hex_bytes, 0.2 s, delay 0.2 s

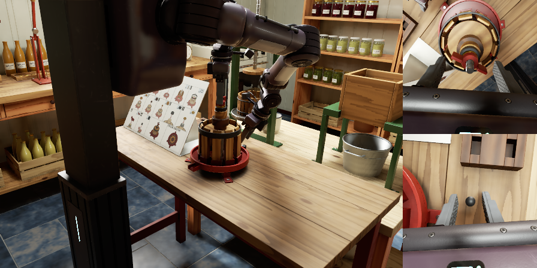R 173 516 1236, -37 88 29, 61 0 79, 38. L 67 308 1089, 0 100 0, -14 0 -99, 76. Base. Camera 564, 0 38 93, 100 -1 0

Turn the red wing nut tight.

7FE804802800800800A787FE8018168027FC58E4E6800800800
